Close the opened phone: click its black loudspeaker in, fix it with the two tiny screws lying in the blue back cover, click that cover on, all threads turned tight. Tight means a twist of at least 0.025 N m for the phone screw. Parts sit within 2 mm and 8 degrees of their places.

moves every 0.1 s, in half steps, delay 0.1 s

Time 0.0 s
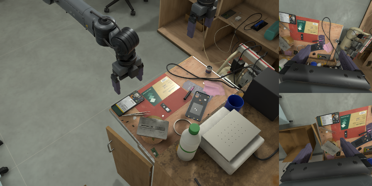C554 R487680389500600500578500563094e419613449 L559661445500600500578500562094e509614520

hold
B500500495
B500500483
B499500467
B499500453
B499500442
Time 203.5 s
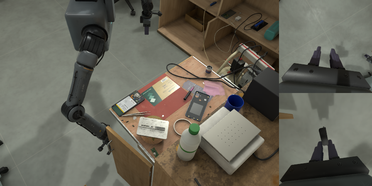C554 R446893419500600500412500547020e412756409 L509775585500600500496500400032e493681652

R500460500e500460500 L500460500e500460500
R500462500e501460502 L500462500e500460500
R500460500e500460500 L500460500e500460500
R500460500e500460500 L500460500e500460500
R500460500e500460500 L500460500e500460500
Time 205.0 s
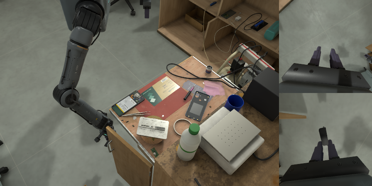C554 R446859418500600500412500547020e411722409 L509741585500600500496500400032e493647652

R500458500e499458498 L500458500e500458500
R500460500e500460500 L500460500e500460500
R500460500e500460500 L500460500e500460500
R500460500e500460500 L500460500e500460500
R500460500e500460500 L500460500e500460500
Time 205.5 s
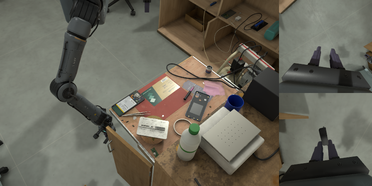C554 R446848418500600500412500547020e412710409 L509729585500600500496500400032e493635652

R500460500e500460500 L500460500e500460500
R500462500e501462502 L500462500e500462500
R500462500e501462502 L500462500e500460500
R500458500e500460500 L500460500e500458500
R500458500e500458500 L500458500e500460500
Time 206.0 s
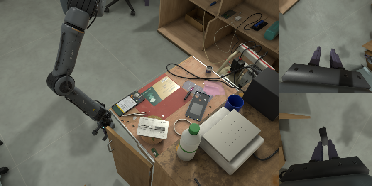C554 R446837418500600500412500547020e412699409 L509718585500600500496500400032e494624652

R500460500e500460500 L500458500e500460500
R500462500e501462502 L500462500e500460500
R500464500e503462503 L500464500e502462499
R500468500e505466506 L500468500e502462499
R500476500e505474506 L500476500e502470499
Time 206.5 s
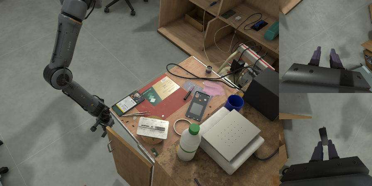C554 R446826418500600500412500547020e412688410 L509707585500600500496500400032e494613652

R501482502e503482503 L500482500e500480500
R498488501e500488500 L500488500e500490500
Re499496498 Le500496500
hold
hold
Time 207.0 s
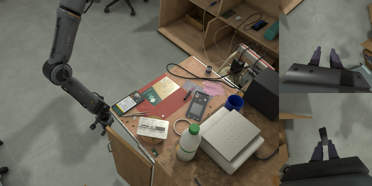C554 R446822418500600500412500547020e413684411 L509703586500600500496500400032e494608652

hold
hold
B500500498
B500500493
B500500485
B500500476
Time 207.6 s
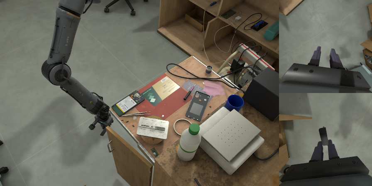C554 R445821418500600500412500548020e411683411 L510703584500600500495500400032e495608651

B500500468
B500500461
B500500454
B500500448
B500500442
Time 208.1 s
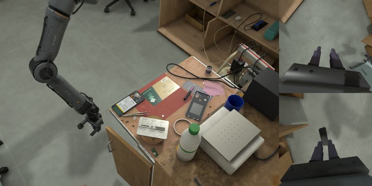C554 R429821418500600500421500561020e397683414 L518703572500600500480500402032e512608642

B500500437
B500500432
B500500428
R500500500 B500500425
B500500423
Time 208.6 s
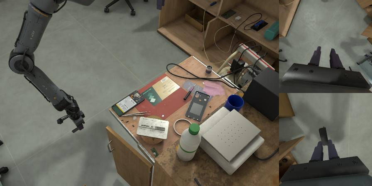C554 R402821422500600500439500579020e371683427 L528703549500600500456500410032e539608618

B500500421
B500500419
B500500419
B500500420
B500500422
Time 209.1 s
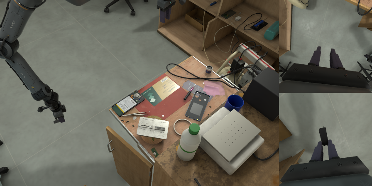C554 R373821436500600500466500594020e345683450 L532703518500600500430500428032e563608581

B500500424
B500500427
B500500430
B500500434
B500500440
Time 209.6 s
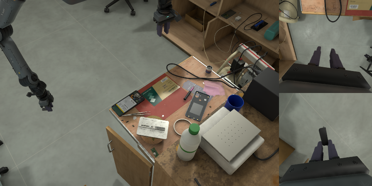C554 R351821457500600500494500600020e328683479 L526703490500600500413500451032e575608541

B500500446
B500500452
B500500458
B500500465
B500500473
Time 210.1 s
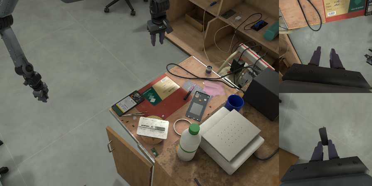C554 R340821473500600500513500599020e321683501 L518703473500600500405500469032e576608512

B500500480
B500500488
hold
hold
hold
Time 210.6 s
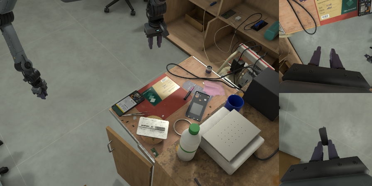C554 R338821478500600500519500598020e320683508 L516703469500600500404500474032e575608502

R502500499
R506500492500498500500
R517498480497496500500
R532496467496494501500
R546494456496492501500e506508476
